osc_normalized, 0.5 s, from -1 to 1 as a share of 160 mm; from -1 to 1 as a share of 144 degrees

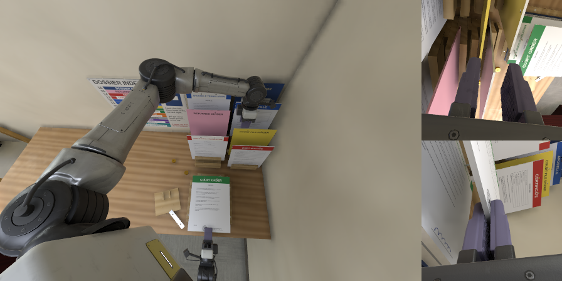R 151 7 104, 77 63 4, -3 -3 100, 4. L 596 180 410, -10 -8 -99, -77 -63 13, 25. Base. Head 42 62. Camera 208 43 947, 35 31 -88, 67 -74 0

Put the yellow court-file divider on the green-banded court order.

[-0.051, -0.017, -0.082, -0.009, 0.011, 0.000, 1.00, 0.024, 0.006, -0.171, 0.009, -0.010, 0.000, 0.47, 0.000, 0.000, 0.000, 0.000, 0.000]
